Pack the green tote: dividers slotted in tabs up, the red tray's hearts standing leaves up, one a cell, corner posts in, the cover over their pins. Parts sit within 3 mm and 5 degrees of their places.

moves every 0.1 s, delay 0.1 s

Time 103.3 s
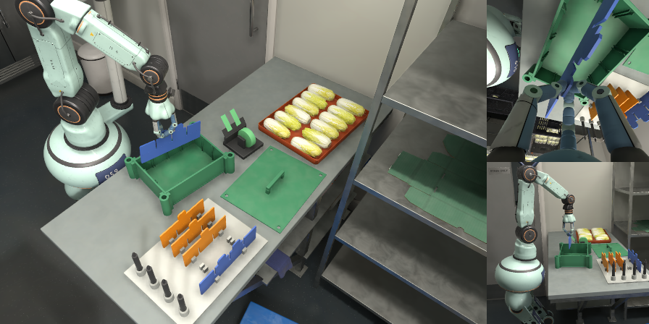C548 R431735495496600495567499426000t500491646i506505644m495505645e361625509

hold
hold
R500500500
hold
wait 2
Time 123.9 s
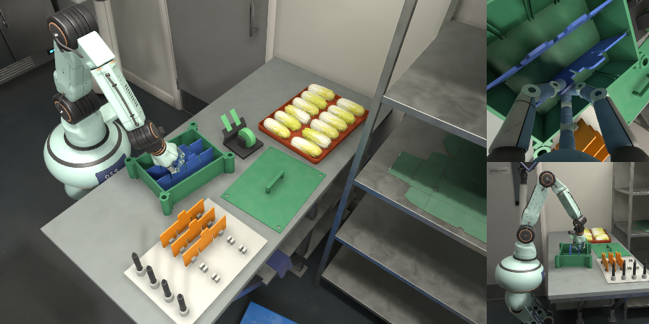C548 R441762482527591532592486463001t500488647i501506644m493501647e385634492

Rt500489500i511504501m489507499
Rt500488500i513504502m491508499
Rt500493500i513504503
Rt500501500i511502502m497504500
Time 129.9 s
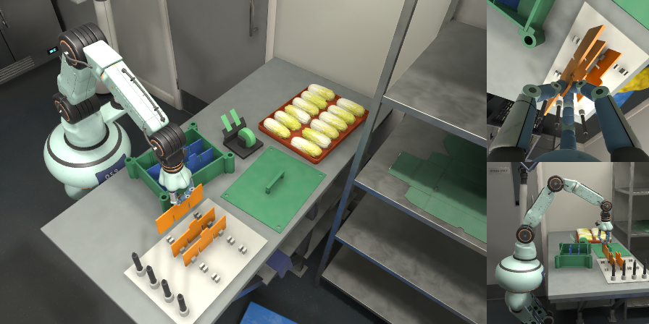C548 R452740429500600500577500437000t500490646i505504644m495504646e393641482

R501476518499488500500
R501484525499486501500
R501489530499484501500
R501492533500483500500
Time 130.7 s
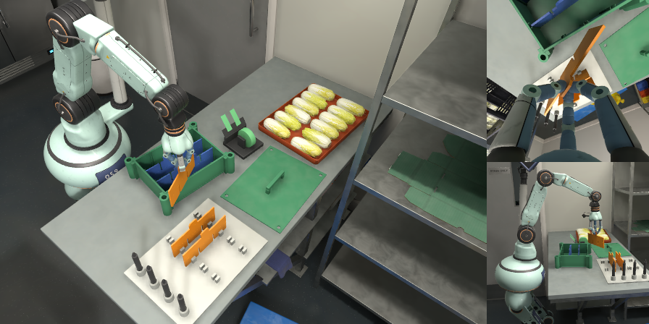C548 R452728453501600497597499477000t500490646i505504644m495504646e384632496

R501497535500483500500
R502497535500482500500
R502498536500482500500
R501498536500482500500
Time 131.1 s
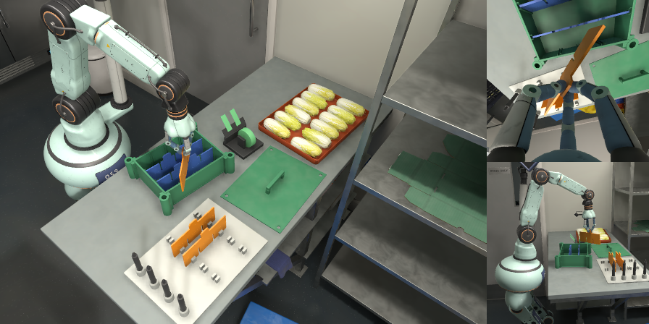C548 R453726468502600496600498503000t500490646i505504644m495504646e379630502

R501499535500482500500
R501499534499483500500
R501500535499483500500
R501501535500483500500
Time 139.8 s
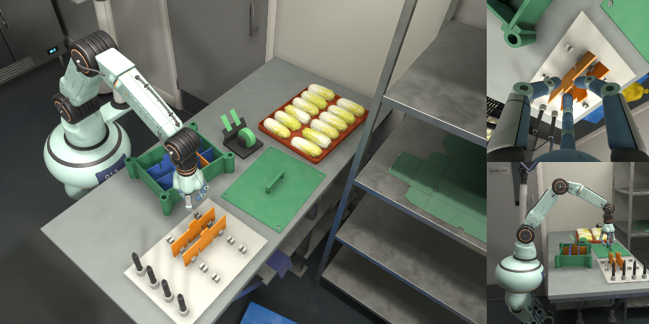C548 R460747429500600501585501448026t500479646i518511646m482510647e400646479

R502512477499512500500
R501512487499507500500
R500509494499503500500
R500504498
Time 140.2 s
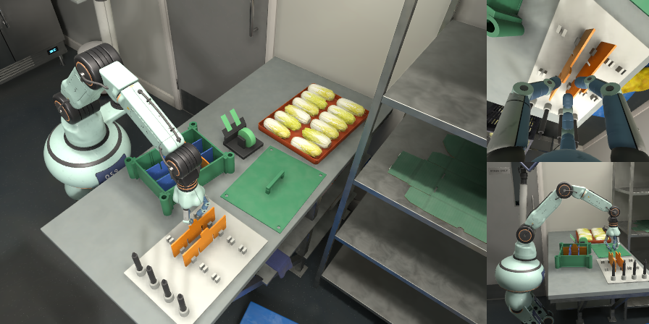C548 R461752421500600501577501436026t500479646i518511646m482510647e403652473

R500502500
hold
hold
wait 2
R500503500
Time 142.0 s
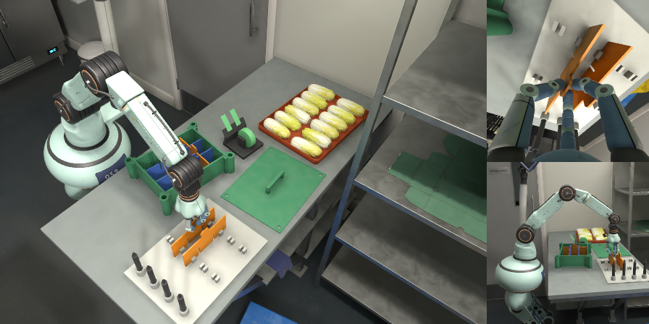C548 R462763420500600500577500436010t500486646i512506647m489506646e406656470

Rt500499500i495497500m505497500
R500499500t500499500i500499500
R500495500t500502499i498499499m502498499
R500489500t500514494i486492490m514491490
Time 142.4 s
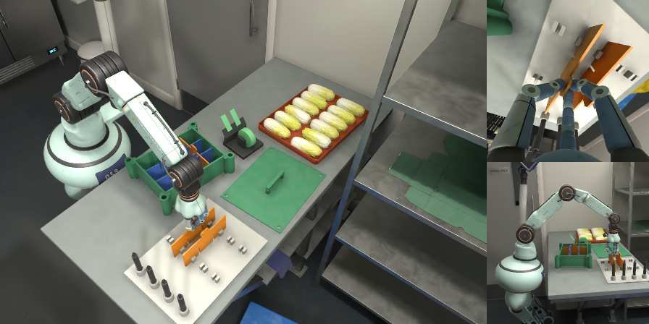C548 R462763420500600500577500436006t500486647i508505647m493505648e406656470

R500478500t500524486i473485478m525485477
R500469500t500529480i468481469m532481468
R500463500
R500461500i469481471m530481470
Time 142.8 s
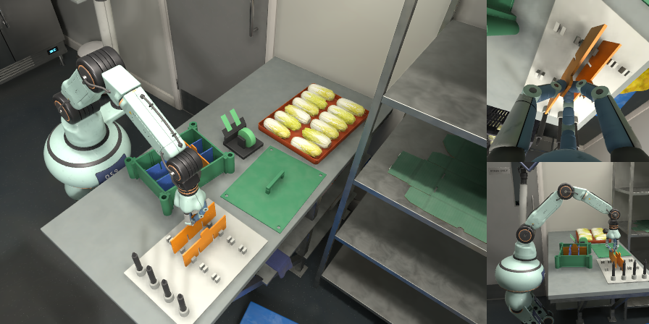C548 R462756420500600500577500436000t500490646i506504645m495504645e404653472

R499462502500498500500
R498465505500496500500
R497470511500493500500
R496477517500489500500
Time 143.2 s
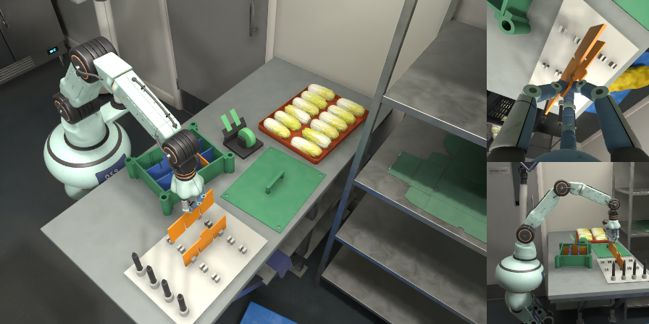C548 R461740421500600500578500437000t500490646i506504645m496504645e400647476

R494484524499486500500
R492488529499484500500
R492491532499483500500
R492494532500483501500
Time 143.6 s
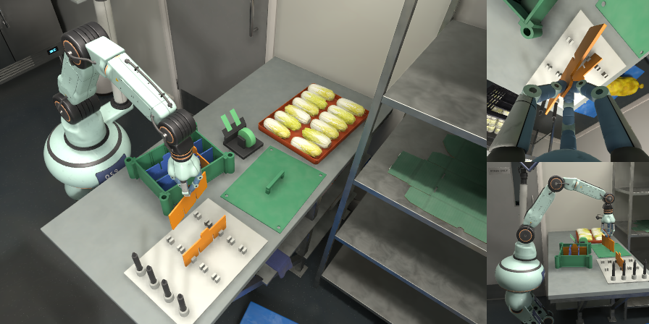C548 R459730431501600498589498455000t500490646i506504645m496504645e394640484

R491495532500482501500
R491495533499482500500
R491496535499482500500
R491497535500482500500
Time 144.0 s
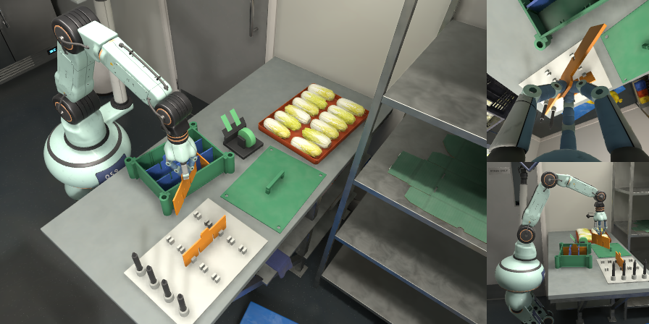C548 R455728445501600497598498480000t500490646i506504645m496504645e387634493

R491497534500483500500
R491498533499483500500
R491498534499482501500
R491499533500483501500
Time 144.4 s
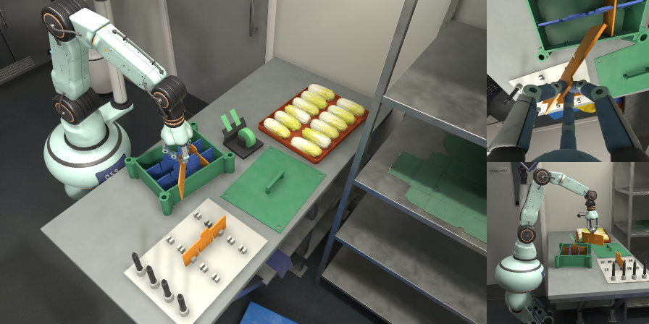C548 R452727458502600496600498503000t500490646i506504645m496504645e379630500

R491500533500483500500
R491500533500482500500
R491500534500482500500
R492501533499483500500
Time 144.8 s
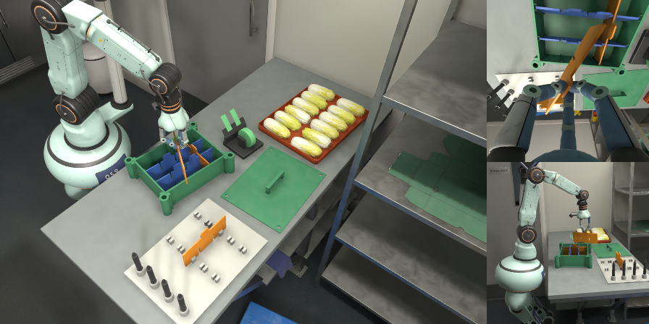C548 R447727474503600495595499533000t500490646i506504645m496504645e371627506

R492503532499483500500
R491505531500483500500
R492509528500485500500
R494514523500487500500
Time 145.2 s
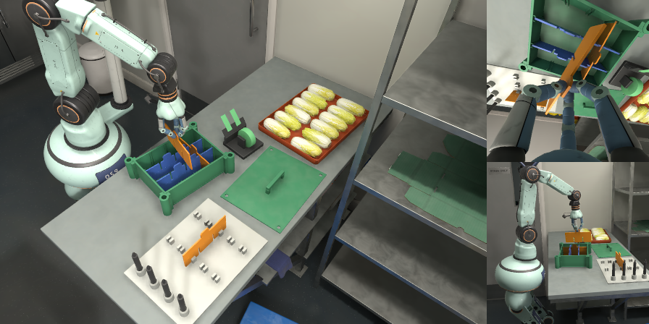C548 R443728488505600495583499556000t500490646i506504645m496504645e365626509

R497517515500491500500
R498518508500495500500
R499514503
R499508501
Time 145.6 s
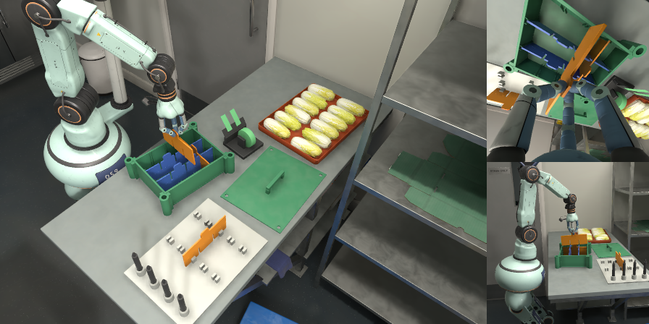C548 R442734495505600495575500566000t500490646i506504645m496504645e365626509

R500503500
hold
hold
hold
hold
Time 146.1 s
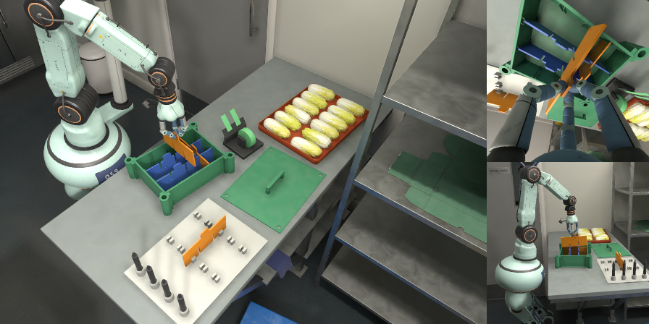C548 R441737496505600495574499567000t500490646i506504645m496504645e366626508

R500503499500500501500
R500506499
R500508500500500501500
R499509500
R499509500
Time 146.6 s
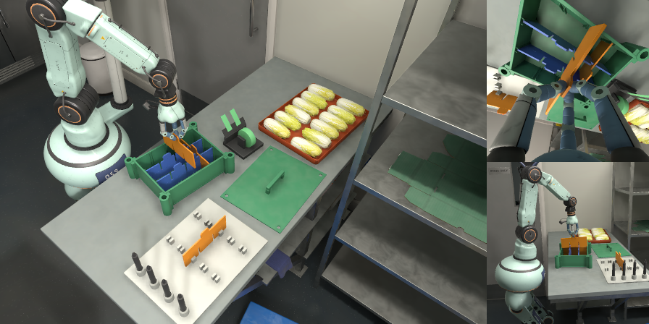C548 R441739495504600495574500567000t500490646i506504645m496504645e368626508

R500507501
R499505502
R498503502500501501500
R499503500501501502500
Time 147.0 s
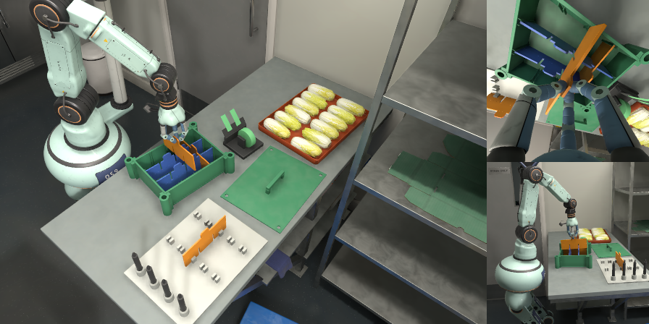C548 R441742496504600495574500567000t500490646i506504645m496504645e370627508

R502504498503500502500
R503505497503500502500
R502505498503500503500
R502506498
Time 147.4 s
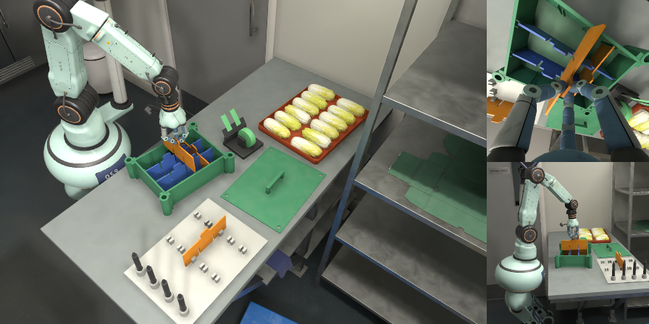C548 R441744495501600498575501566000t500490645i506504645m496504645e373627507

R502507498
R501505499
hold
hold
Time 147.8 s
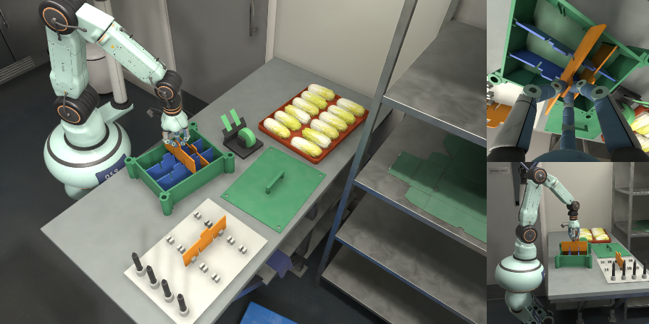C548 R442747495499600500575501567000t500490645i506504645m496504645e376628506

hold
hold
R500502500
R500505500
R500510500
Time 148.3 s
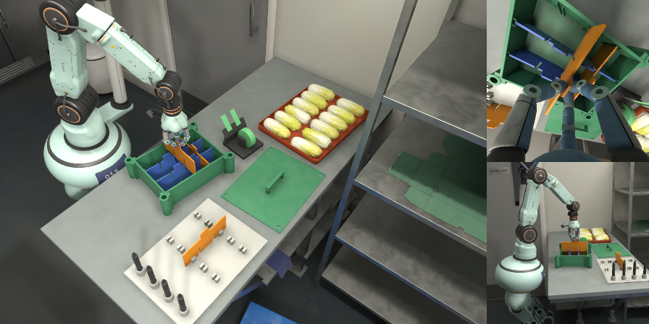C548 R442747495499600500575501567000t500490645i506504645m496504645e377628506

R500514500
R500518500
R500520500
R500521500
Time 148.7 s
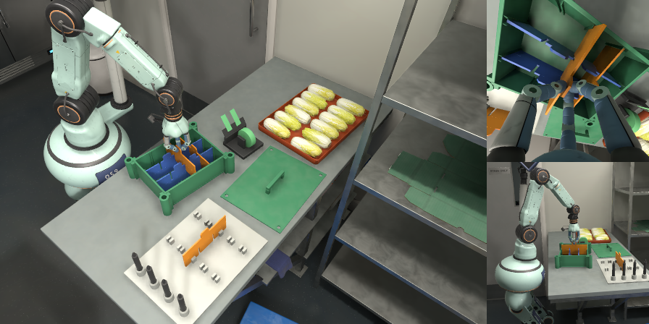C548 R442754495499600500575501567000t500490645i506504645m496504645e381630505

R500519500
R500515500
R499512500
R500508500
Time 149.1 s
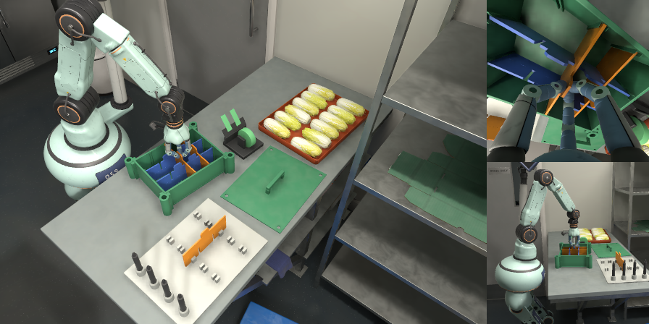C548 R442762495499600500575501567000t500490645i506504645m496504645e387632504

R500505500
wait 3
Rt500514492i483490488m517489487
Rt500500501i499500500m501500500
Rt500498500i502501500m498501500
Rt500496500i503502500m497502500
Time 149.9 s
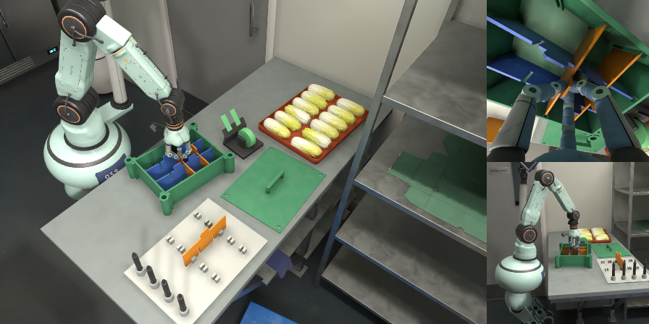C548 R442763495499600499575501567001t500489646i506505645m495505646e389633503

Rt500495499i505502500m493503500
Rt500494500i506502501
Rt500497501i506502501m494502501
Ri507502502m493502502
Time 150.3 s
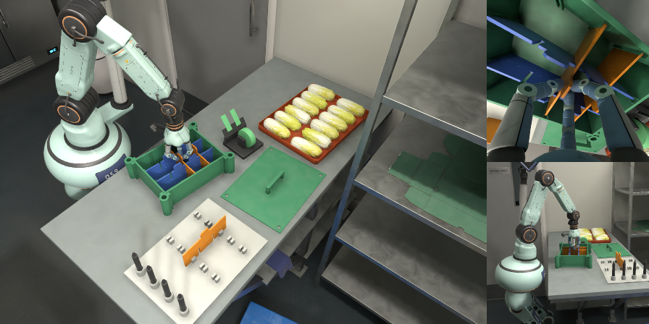C548 R442764495499600500575501567010t500484646i509507645m491507645e389633503

R500497500i508502502m492502502
R500492500i509503503m491502502
R501485498500501500500i509503503m492502502
R502478494500504500500i504502501m496501501
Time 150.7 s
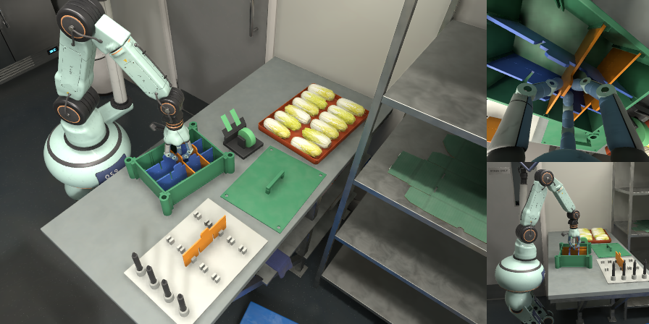C548 R442762495499600500575501567017t500483647i514508646m486508646e387632504

R505475486500508500500t500496500i502502500m498502500
R508479477500513500500i500501499
R511485470500516500500
R512490467500516500500
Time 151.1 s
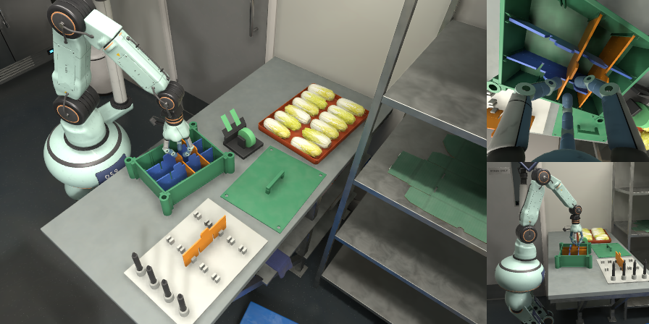C548 R444752489500600500582500557025t500480647i518510647m482510647e382630504

R512492465500517500500
R513494463500518500500
R513495463500518500500
R513496462499518500500
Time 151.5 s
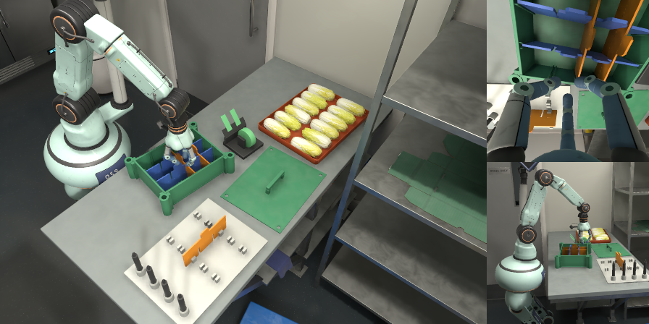C548 R449749474499600501594500534026t500479647i518511647m481511647e386632499

R514496462499518500500
R513497463499517500500
R513498463499518500500
R514498462500518499500
